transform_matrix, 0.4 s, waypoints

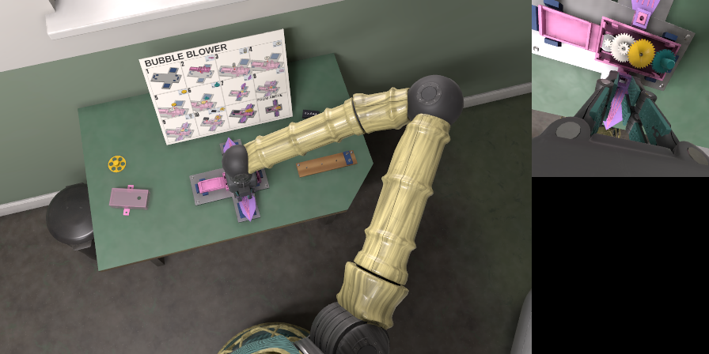R 556 -297 805, 1 0 -100, -40 -92 0, 17. Base. Camera 155 -78 2141, 28 -21 -94, -61 -79 0
matrix: 0.919 -0.395 0.006 0.556 -0.395 -0.919 -0.002 -0.297 0.006 0.000 -1.000 0.805; gripper: 0.017
base: 0.000 0.000 0.000

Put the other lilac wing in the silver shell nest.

matrix: 0.919 -0.395 0.006 0.557 -0.395 -0.919 -0.002 -0.297 0.006 0.000 -1.000 0.803; gripper: 0.009
